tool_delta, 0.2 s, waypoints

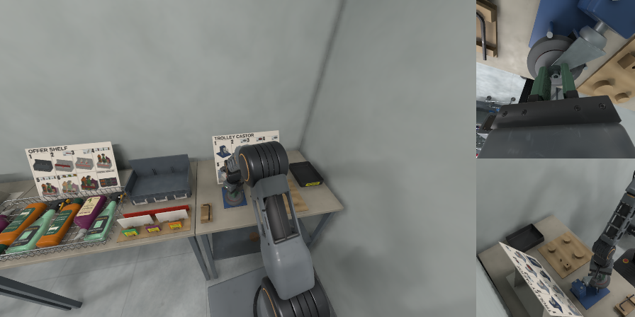R -21 660 529, 0 100 1, 68 -1 74, 21. Base. Camera 1582, 0 63 78, 100 0 0

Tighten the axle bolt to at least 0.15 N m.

R501501500500500501496 B500500500
